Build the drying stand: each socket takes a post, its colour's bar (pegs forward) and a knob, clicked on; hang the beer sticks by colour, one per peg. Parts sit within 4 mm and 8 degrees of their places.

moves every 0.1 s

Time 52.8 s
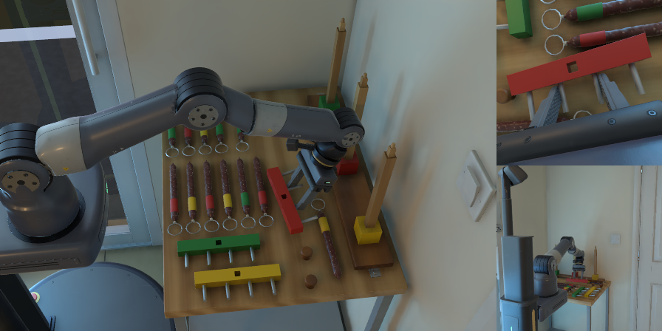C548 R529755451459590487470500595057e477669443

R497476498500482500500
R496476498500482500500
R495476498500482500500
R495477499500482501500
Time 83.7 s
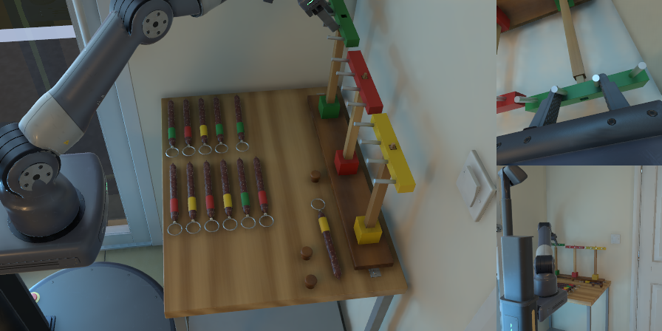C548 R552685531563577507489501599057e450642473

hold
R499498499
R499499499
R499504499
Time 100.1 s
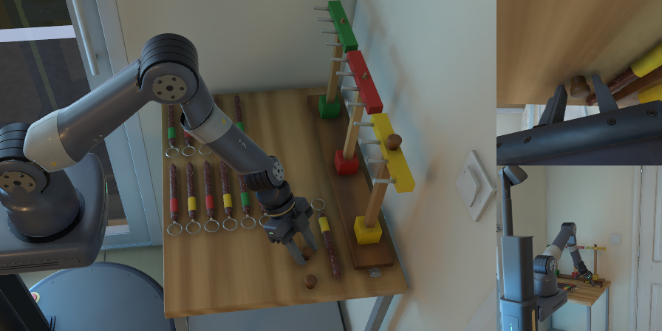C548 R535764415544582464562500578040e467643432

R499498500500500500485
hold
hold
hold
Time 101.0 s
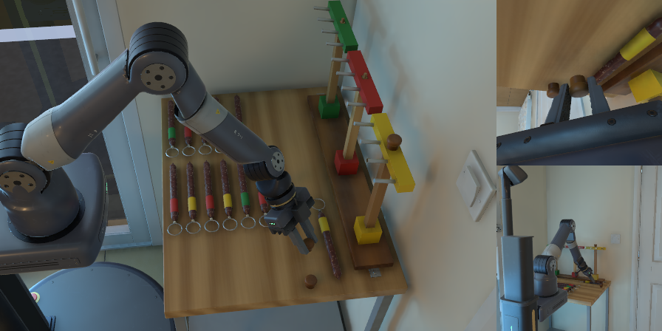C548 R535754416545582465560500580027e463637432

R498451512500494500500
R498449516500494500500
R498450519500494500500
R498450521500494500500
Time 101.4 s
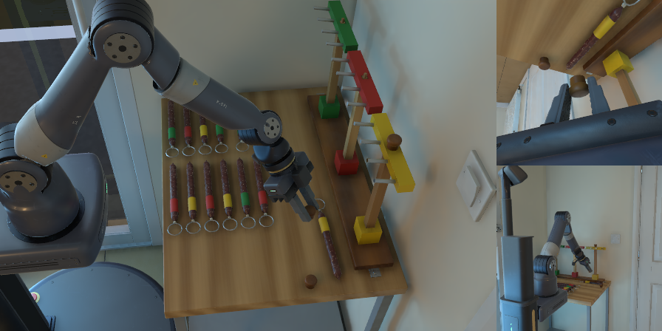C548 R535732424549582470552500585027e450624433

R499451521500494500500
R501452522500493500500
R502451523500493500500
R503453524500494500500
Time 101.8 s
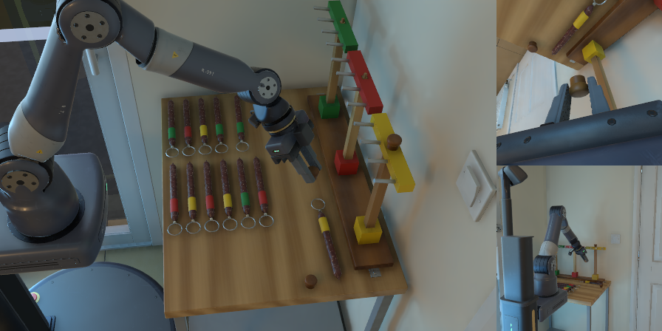C548 R535711434551582475543501590027e438615434

R504453526500494500500
R507455528500494500500
R510457529501494500500
R514460531501493500500
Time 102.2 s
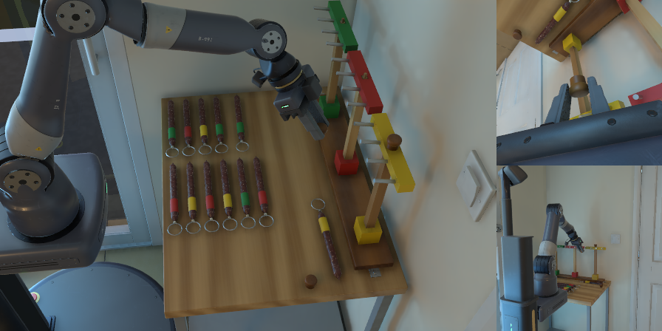C548 R539691447553582480535500594027e432612436

R518463534500493500500
R523469535500494500500
R526473537500494500500
R529477537500493500500
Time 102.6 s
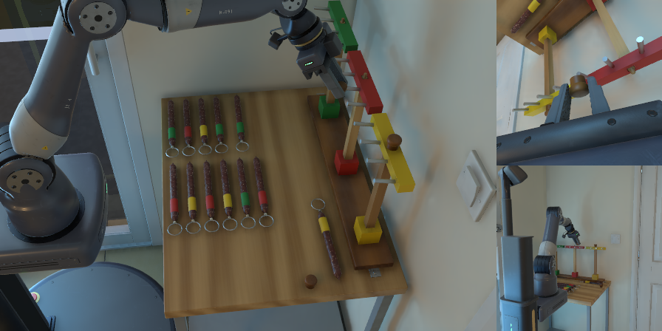C548 R550678463554583486525500597027e438617442

R532482538500493500500
R533490537500494499500
R531497535500494499500
R520507522501496499500
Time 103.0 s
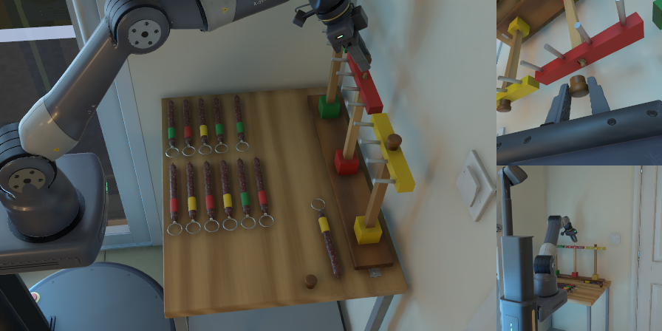C548 R564676479555583490516501599027e452630451

R509514509501497499500
R502509501
hold
R499500499
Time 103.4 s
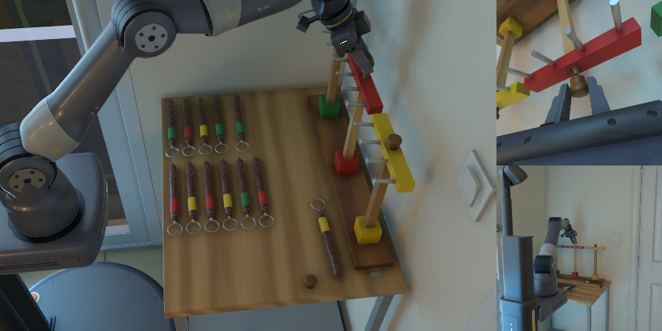C548 R565679480556583492514500599027e455633452

hold
R499499499500500500490
R498500499500500499490
R497503499500501499490
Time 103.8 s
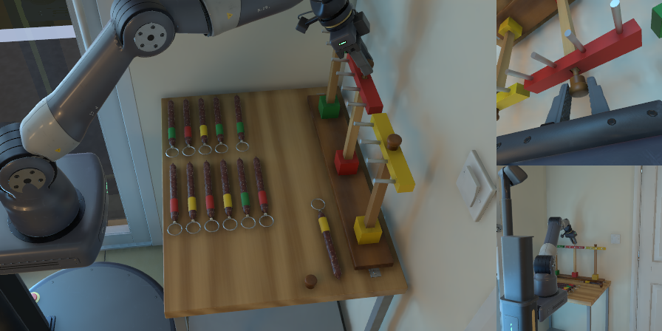C548 R565680480556582492515500599026e454633452

R499504498
R501505498
R501505498
R499503499
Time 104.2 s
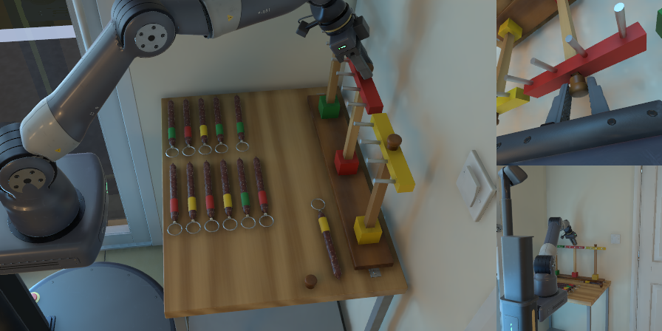C548 R565683480556582491515500599026e454633452

hold
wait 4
R499499498
hold
hold
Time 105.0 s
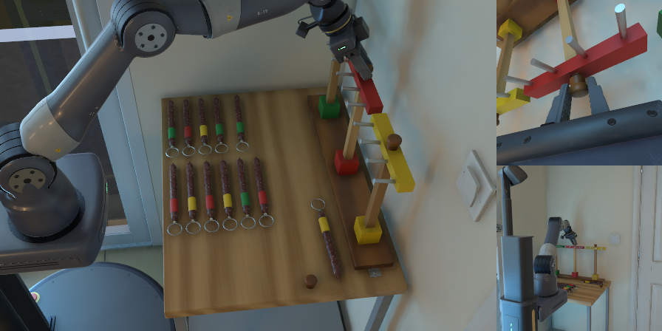C548 R565683480556582491515500599026e454633452

hold
R499502499
R499505499
R499507499
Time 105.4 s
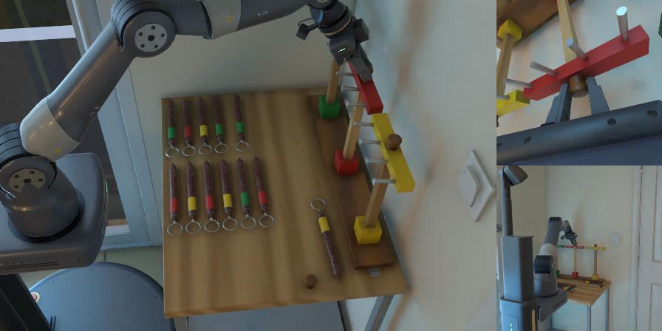C548 R565684480556582491515500599026e454633452

R498507499
R499509499
R499511499
R499512499
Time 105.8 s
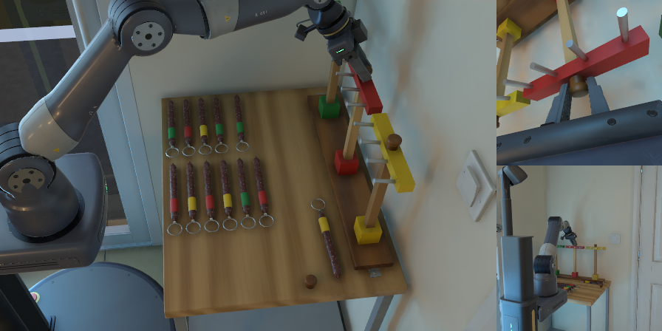C548 R565684480558581491515500599026e454632452

R500511499
R500506499
R500500499
R500497498
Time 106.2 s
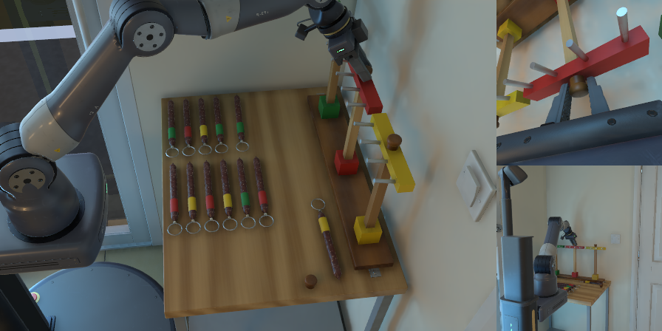C548 R565684480557582491515500599026e454633452

R499494498
hold
hold
hold
R499498499
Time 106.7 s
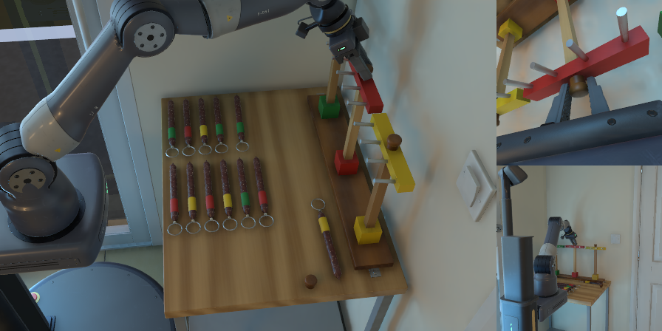C548 R565683480556582491515500599026e454633452

hold
R500499500500500502500
R501500500
R500501499
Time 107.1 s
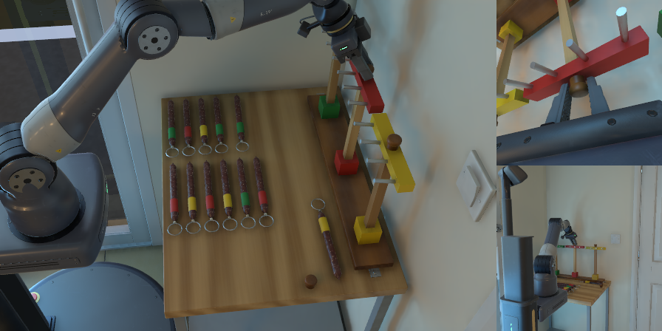C548 R566683480555583491515500599026e455634452

R498501499
R497500499
R497500499500500500514
hold
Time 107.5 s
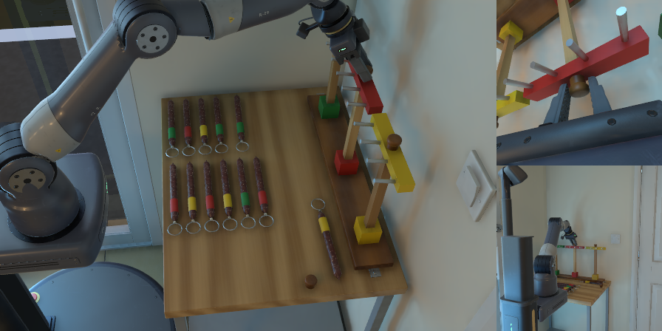C548 R565684480555583491515500599034e455634452

hold
R499499499
hold
hold
R488486498500501499500
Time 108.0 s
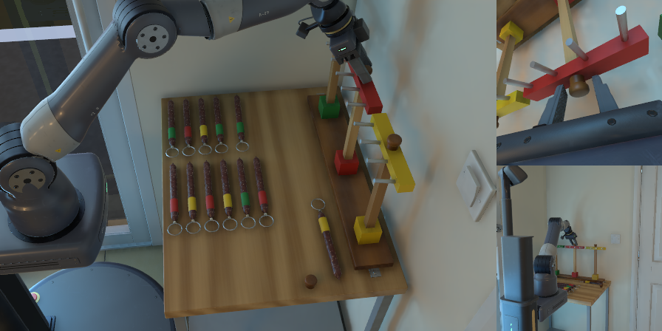C548 R565684480555583491516501599040e455634452

R477476494500502499500
R468482481499504498500
R467500468499506498500
R468511460499506498500
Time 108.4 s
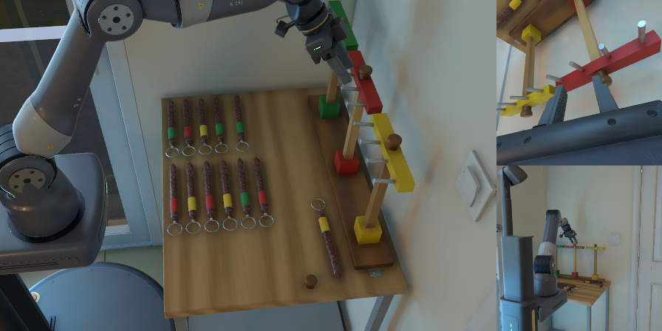C548 R552679470557581486522501598040e443621447

R472518458499506499500
R475522458499507499500
R477525458499507498500
R479526459499507498500
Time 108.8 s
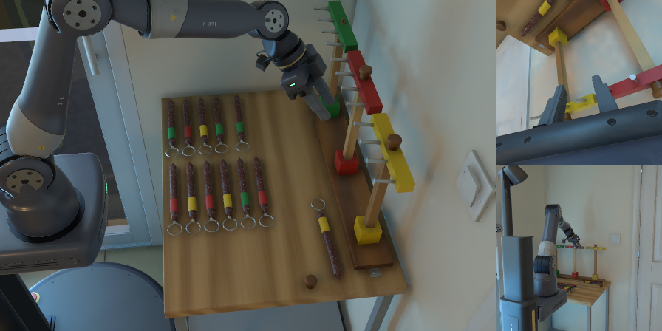C548 R541689452558579479532502595040e433613440

R481529457499507498500
R485531458499506498500
R488532460499506498500
R491534460499507498500
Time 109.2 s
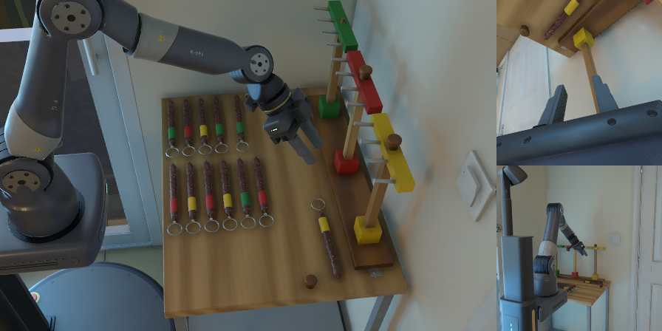C548 R535703434558577473541502591040e431612435

R494535461499507498500
R496536462499507498500
R498537463499507498500
R500538463499506498500
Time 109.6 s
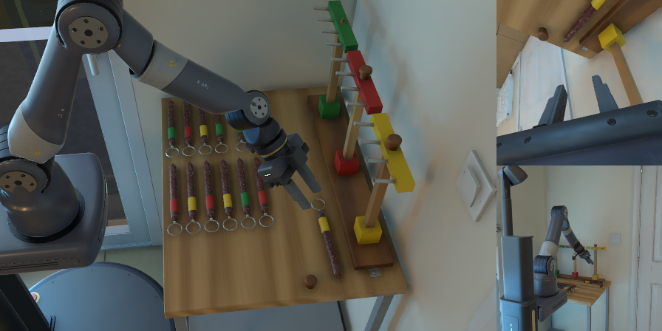C548 R534720418557575466550502587040e439616431

R502539464499506498500
R503539465499507497500
R504539467499507497500
R504539469499506498500
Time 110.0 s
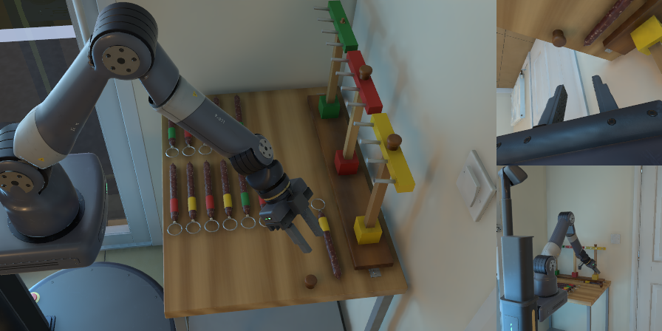C548 R535737403556572459558501581040e451625427

R504538472499506498500
R503531482500504498500
R501523491500502499500
R499512497
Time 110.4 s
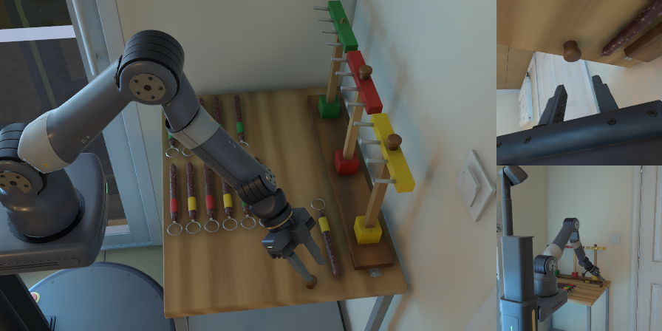C548 R537750396555571456562500578040e461635423

hold
R499499500
hold
hold
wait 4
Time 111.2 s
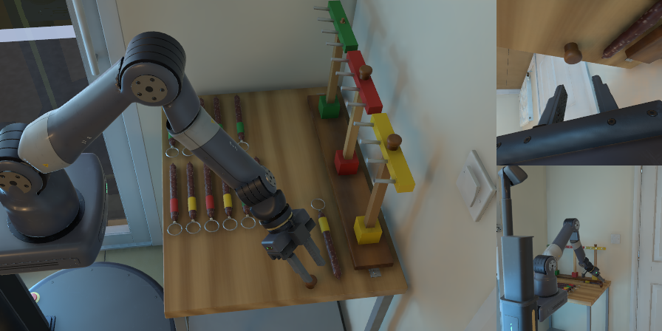C548 R537750396555571456562500578040e462636423

R499511501
R499523501500501499500
R500526501
R500521500
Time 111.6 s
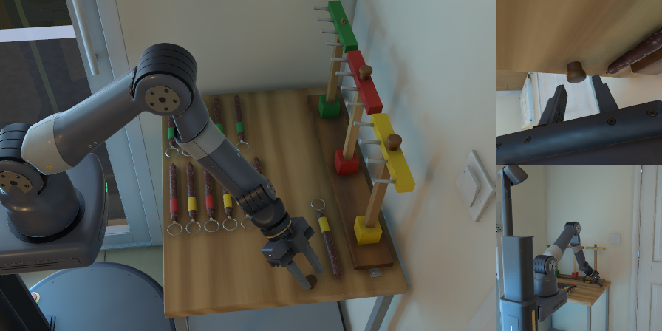C548 R537759397555571455563500578040e466641423

R499515500
R499510500
R499505500
hold
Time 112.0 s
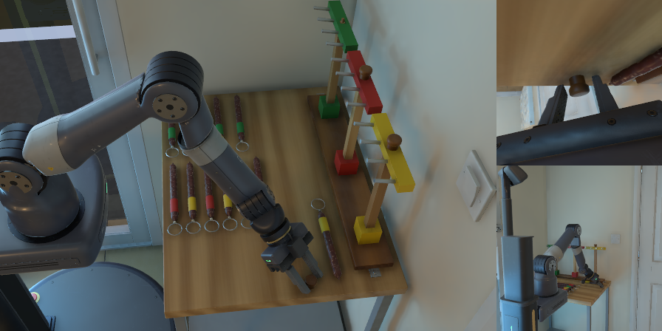C548 R537763397555570455563500578040e469645423

hold
R499499500500500500485
hold
hold
hold
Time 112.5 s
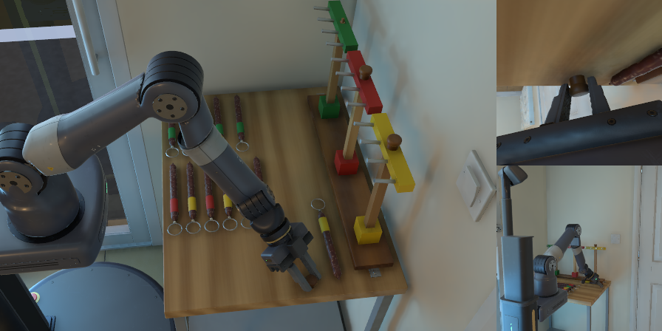C548 R537763397555571455563500578027e469645423

hold
hold
R499483504500497500500
R498466510500495500500
R498458520500492500500
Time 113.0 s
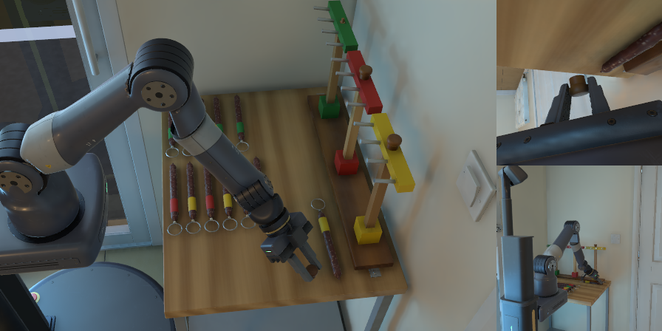C548 R536754400557571458559500581027e465639424

R498458529500489500500
R497459532500488500500
R497459534500488500500
R498459536500488500500
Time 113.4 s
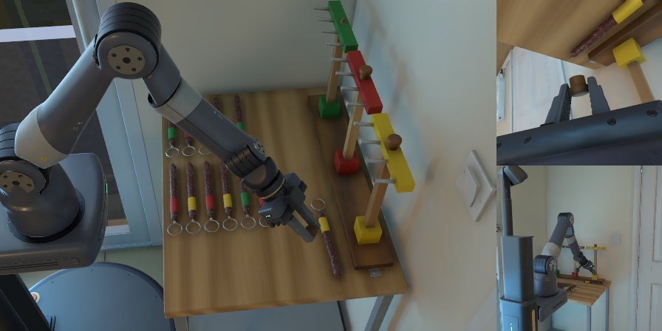C548 R536736415564570469543500590027e453626429

R498460536500488500500
R498461537500488500500
R498462537500488500500
R499462538500487500500
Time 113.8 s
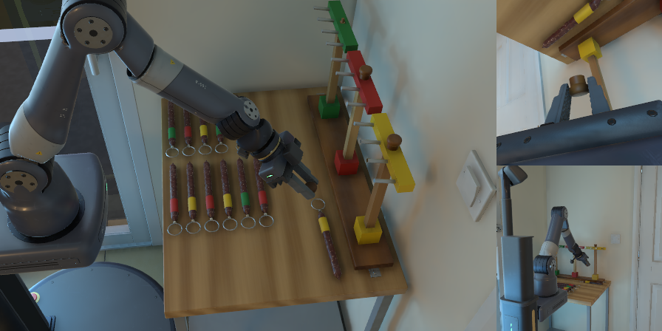C548 R535719431568571481526500597027e440616433

R500463539500487500500
R501465539500488500500
R502465541500488500500
R502466542500488500500
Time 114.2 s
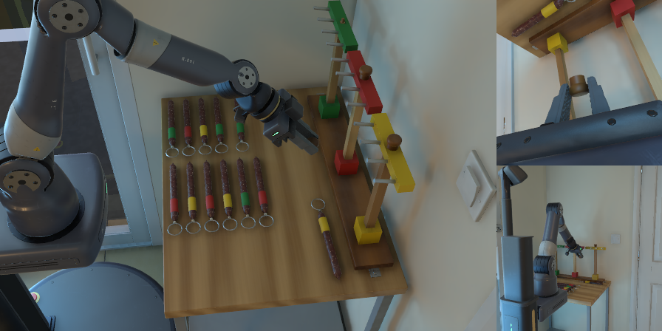C548 R536704449571571494508501600027e431611435

R503468543501487500500
R505469544501487500500
R507471545500488500500
R508474546500488500500
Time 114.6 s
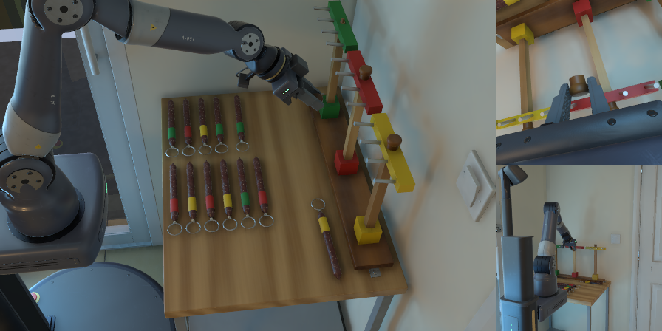C548 R539691469570571507489500599027e427610438

R509477546500488500500
R511478547500487500500
R512479548500487500500
R513481548501488500500
